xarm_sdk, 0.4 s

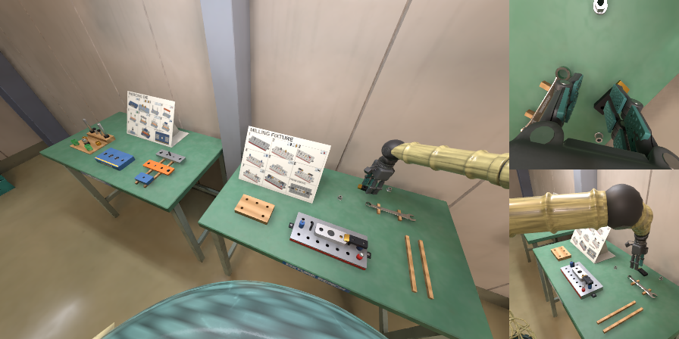R 860 -393 926, -1 0 -100, 99 13 -1, 47. Base. Camera 130 18 1644, 69 17 -70, 24 -97 0
arm.set_servo_cartesian([859.6, -392.8, 925.8, -179.4, -0.1, 97.7])
arm.set_gripper_position(355)
base.move(0.0, 0.0, 0.0)

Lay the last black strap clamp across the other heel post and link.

arm.set_servo_cartesian([905.3, -408.9, 908.5, -180.1, 0.3, 73.2])
base.move(0.1, 0.0, 0.0)
